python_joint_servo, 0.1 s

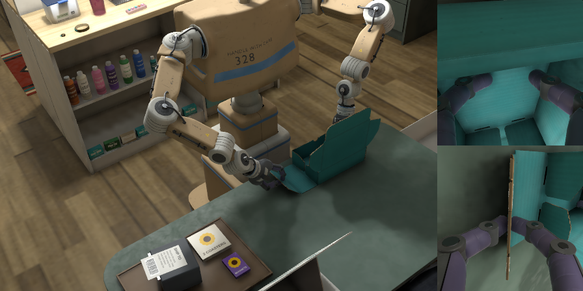R joints 79 46 -106 89 -33 22 49, 414 -164 36, 2 69 -72, 3 72 70, 0, tips 0 -8 145, 0 5 146. L joints 96 18 -124 98 -35 -10 -15, 433 87 23, 23 -32 -92, 97 2 23, 37, tips 0 27 146, 0 -26 145. Torso joints 412. Base. Camera 1356 -911 1196, -67 38 -64, 55 83 -9
right.servo_j([1.383, 0.796, -1.844, 1.556, -0.569, 0.381, 0.850])
right.gripper.move(0.000)
right.move_thumb(0.000, -0.008, 0.145)
right.move_index(0.000, 0.005, 0.146)
left.servo_j([1.679, 0.309, -2.172, 1.706, -0.608, -0.179, -0.254])
left.gripper.move(0.037)
left.move_thumb(0.000, 0.027, 0.146)
left.move_index(0.000, -0.026, 0.145)
torso.move(0.412)
base.move(0.000, 0.000, 0.000)

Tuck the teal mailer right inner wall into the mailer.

right.servo_j([1.456, 0.768, -1.841, 1.619, -0.659, 0.300, 0.924])
right.move_thumb(0.000, 0.012, 0.133)
right.move_index(0.000, -0.026, 0.126)
left.servo_j([1.650, 0.301, -2.189, 1.695, -0.593, -0.217, -0.268])
left.gripper.move(0.063)
left.move_index(0.000, -0.051, 0.150)
